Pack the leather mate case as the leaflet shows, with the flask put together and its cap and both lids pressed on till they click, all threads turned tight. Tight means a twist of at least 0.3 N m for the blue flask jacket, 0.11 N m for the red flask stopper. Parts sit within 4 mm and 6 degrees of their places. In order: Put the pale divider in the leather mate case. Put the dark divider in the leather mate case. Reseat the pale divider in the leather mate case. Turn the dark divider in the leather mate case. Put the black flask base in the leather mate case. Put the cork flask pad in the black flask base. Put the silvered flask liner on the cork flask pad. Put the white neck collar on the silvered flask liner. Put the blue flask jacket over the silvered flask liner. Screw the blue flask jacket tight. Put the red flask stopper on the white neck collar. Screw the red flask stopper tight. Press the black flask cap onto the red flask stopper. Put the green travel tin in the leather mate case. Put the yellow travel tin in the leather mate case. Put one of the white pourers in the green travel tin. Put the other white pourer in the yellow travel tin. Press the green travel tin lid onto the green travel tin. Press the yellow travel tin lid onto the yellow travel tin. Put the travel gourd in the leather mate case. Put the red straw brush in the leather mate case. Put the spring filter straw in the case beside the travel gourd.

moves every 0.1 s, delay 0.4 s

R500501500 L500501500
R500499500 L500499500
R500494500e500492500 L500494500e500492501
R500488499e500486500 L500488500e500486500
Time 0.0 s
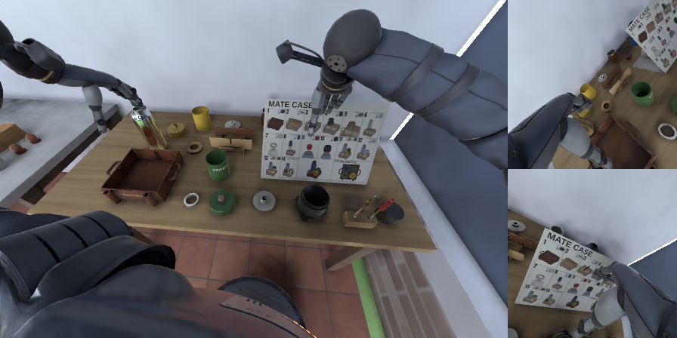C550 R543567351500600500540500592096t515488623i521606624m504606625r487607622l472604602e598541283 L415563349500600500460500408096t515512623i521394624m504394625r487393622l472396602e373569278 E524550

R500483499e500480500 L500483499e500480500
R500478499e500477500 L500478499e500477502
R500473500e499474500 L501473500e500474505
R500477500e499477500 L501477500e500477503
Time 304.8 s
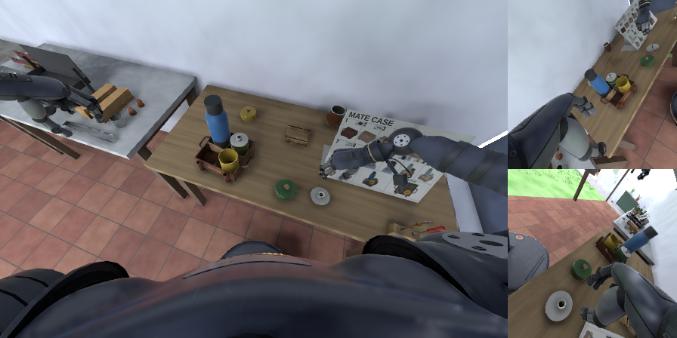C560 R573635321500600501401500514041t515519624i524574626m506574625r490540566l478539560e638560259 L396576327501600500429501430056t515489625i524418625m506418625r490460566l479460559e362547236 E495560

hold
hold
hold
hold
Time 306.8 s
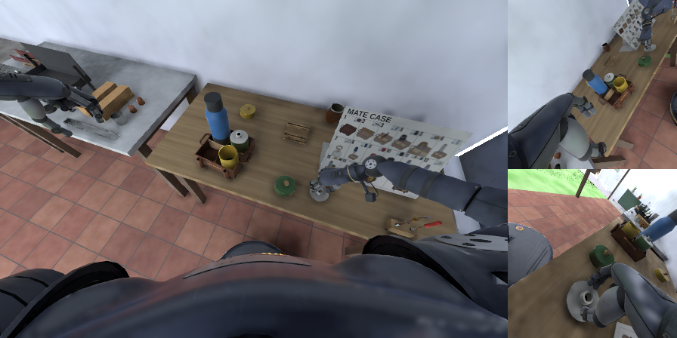C560 R573668321500600500401500514041t515519624i524574626m506574625r490540566l478539560e631579264 L396576326501600500429501430056t515489625i524418625m506418625r490460566l479460559e362547236 E495560

Rt500505500i500494500m500495500
Rt500505500i500494500m500495500
Rt500504500i500494500m500495500
Rt500504500i500494500m500495500
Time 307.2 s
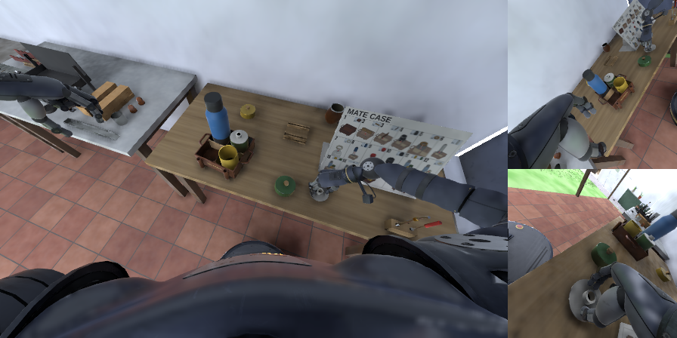C560 R573670321500600500401500514040t515519624i524574626m506574625r490540566l478539560e631580264 L396576326501600500429501430056t515489625i524418625m506418625r490460566l479460559e362547236 E495560

Rt500504500i500494500m500495500
Rt500505500i500494500m500495500
Rt500500499i500494500m500495500
Rt500504499i499498499m500498499
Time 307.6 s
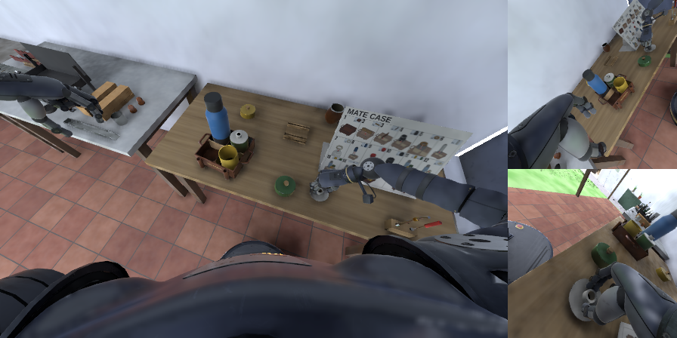C560 R573670321500600500401500514027t515525624i524566626m506567625r490540566l478539560e631580264 L396576326501600500429501430056t515489625i524418625m506418625r490460566l479460559e362547236 E495560

Rt501511497i499497498m500497498r500500498l501500498
Rt502517496i499496498m500496498r500500497
Ri499494498m500494498r500500497l501500497
Ri499492498m499493497r500500497
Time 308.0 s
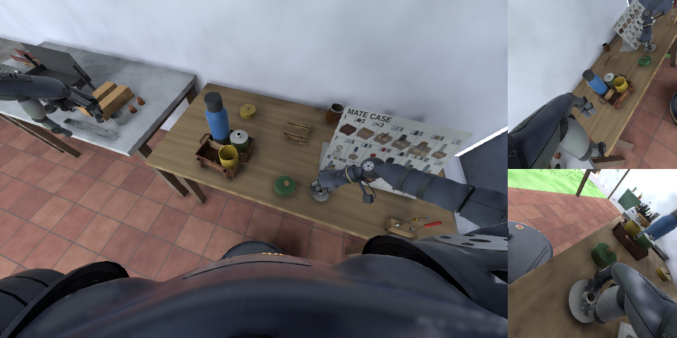C560 R573669321500600500401500514021t515526624i524560626m506562626r490540566l478539560e631579264 L396576326501600500429501430056t515489625i524418625m506418625r490460566l479460559e362547236 E495560

Rm499492497r500500497l501500497
Rr500500497
Rt501514496m500493497r500500497l500500498
Ri498494498r500501497l500500498
